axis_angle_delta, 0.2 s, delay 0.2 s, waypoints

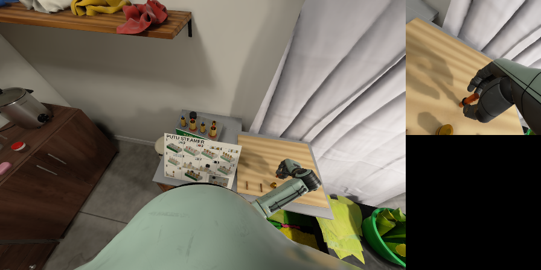R 384 -481 854, 0 0 -100, 86 -52 0, 31, tips 20 31 149, 31 81 150, 8 81 150, -13 48 79. Base. Camera 104 27 1648, 60 -6 -80, -7 -100 2

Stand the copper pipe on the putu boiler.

position: 0.0 0.0 0.0; gripper: 2.1; thumb: 0.0 0.4 0.0; index: 0.0 -0.7 0.0; middle: 0.0 -0.7 0.0; ring: 0.0 0.0 0.0
base: 0.0 0.0 0.0
